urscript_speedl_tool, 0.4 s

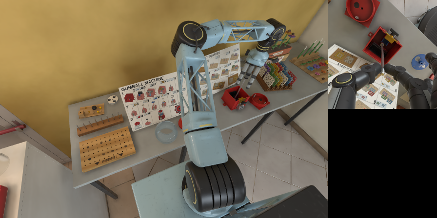R 516 659 765, -1 100 0, -54 0 -84, 2, tips 0 -13 175, 30 95 176, 0 12 177, -30 104 173. Base. Camera 919, 0 80 60, 100 0 0

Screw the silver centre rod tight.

speedl(in_tool([-0.002, 0.001, 0.000, -0.01, 0.00, -1.26]), a=5)
rq_move(246)
set_thumb([0.000, -0.026, 0.010])
set_index([0.000, 0.000, 0.000])
set_middle([0.000, 0.034, 0.013])
set_ring([0.000, -0.009, 0.005])
set_base([0.000, 0.000, 0.000])
